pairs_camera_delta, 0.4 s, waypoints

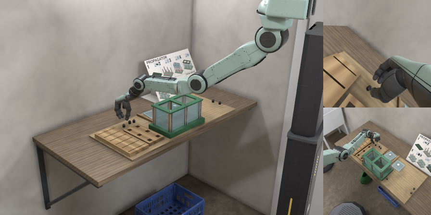R -211 51 2244, 0 91 41, -77 -26 58, 23, tips 20 35 149, 30 77 150, 8 77 150, -13 48 80. Base. Camera 1913, 0 -91 -41

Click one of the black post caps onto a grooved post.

position x=+0 y=+25 z=+11 rotation rx=+0.1 ry=+0.4 rz=+0.3 grip=-1 thumb thumb_x=+0 thumb_y=+0 thumb_z=+0 index index_x=+0 index_y=+0 index_z=+0 middle middle_x=+0 middle_y=+0 middle_z=+0 ring ring_x=+0 ring_y=+0 ring_z=+0 | base forward=+0 left=+0 turn_left=+0.0
